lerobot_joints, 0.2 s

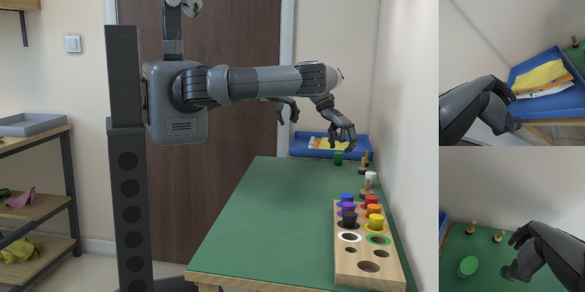R joints 87 41 -80 78 -117 102 -63, 606 -109 852, 0 0 -100, 42 -91 0, 46, tips 17 16 124, 26 78 125, 6 78 124, -13 40 67. L joints 17 58 -20 128 32 -74 46, 571 244 876, 17 0 -99, -99 4 -17, 37, tips 17 -20 124, 26 -73 125, 6 -73 125, -15 -73 121. Torso joints 529. Base. Camera -157 -1297 1220, 26 93 -26, 96 -27 -1
{"right_j1.pos": 87.2, "right_j2.pos": 41.1, "right_j3.pos": -79.8, "right_j4.pos": 78.2, "right_j5.pos": -117.0, "right_j6.pos": 102.4, "right_j7.pos": -63.0, "right_grip.pos": 48, "right_thumb_x.pos": 16.7, "right_thumb_y.pos": 15.5, "right_thumb_z.pos": 123.7, "right_index_x.pos": 26.4, "right_index_y.pos": 78.3, "right_index_z.pos": 124.9, "right_middle_x.pos": 5.6, "right_middle_y.pos": 77.9, "right_middle_z.pos": 124.5, "right_ring_x.pos": -13.1, "right_ring_y.pos": 40.1, "right_ring_z.pos": 66.7, "left_j1.pos": 17.1, "left_j2.pos": 58.1, "left_j3.pos": -19.8, "left_j4.pos": 128.1, "left_j5.pos": 31.8, "left_j6.pos": -74.4, "left_j7.pos": 46.4, "left_grip.pos": 38, "left_thumb_x.pos": 16.8, "left_thumb_y.pos": -20.2, "left_thumb_z.pos": 123.7, "left_index_x.pos": 25.9, "left_index_y.pos": -73.2, "left_index_z.pos": 124.8, "left_middle_x.pos": 5.6, "left_middle_y.pos": -73.5, "left_middle_z.pos": 124.7, "left_ring_x.pos": -14.9, "left_ring_y.pos": -73.4, "left_ring_z.pos": 121.0, "t1.pos": 529.0, "forward.pos": 0.0, "left.pos": 0.0, "turn_left.pos": 0.0}

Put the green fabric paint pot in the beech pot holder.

{"right_j1.pos": 88.5, "right_j2.pos": 35.0, "right_j3.pos": -79.8, "right_j4.pos": 70.9, "right_j5.pos": -117.5, "right_j6.pos": 101.8, "right_j7.pos": -65.0, "right_grip.pos": 48, "right_thumb_x.pos": 16.8, "right_thumb_y.pos": 15.4, "right_thumb_z.pos": 123.8, "right_index_x.pos": 26.7, "right_index_y.pos": 78.4, "right_index_z.pos": 125.0, "right_middle_x.pos": 5.6, "right_middle_y.pos": 78.0, "right_middle_z.pos": 124.4, "right_ring_x.pos": -13.1, "right_ring_y.pos": 40.1, "right_ring_z.pos": 66.8, "left_j1.pos": 17.1, "left_j2.pos": 58.1, "left_j3.pos": -19.8, "left_j4.pos": 128.2, "left_j5.pos": 31.8, "left_j6.pos": -74.4, "left_j7.pos": 46.4, "left_grip.pos": 38, "left_thumb_x.pos": 16.9, "left_thumb_y.pos": -20.0, "left_thumb_z.pos": 123.8, "left_index_x.pos": 26.3, "left_index_y.pos": -73.2, "left_index_z.pos": 124.8, "left_middle_x.pos": 5.6, "left_middle_y.pos": -73.6, "left_middle_z.pos": 124.7, "left_ring_x.pos": -15.3, "left_ring_y.pos": -73.4, "left_ring_z.pos": 121.0, "t1.pos": 529.0, "forward.pos": 0.0, "left.pos": 0.0, "turn_left.pos": 0.0}
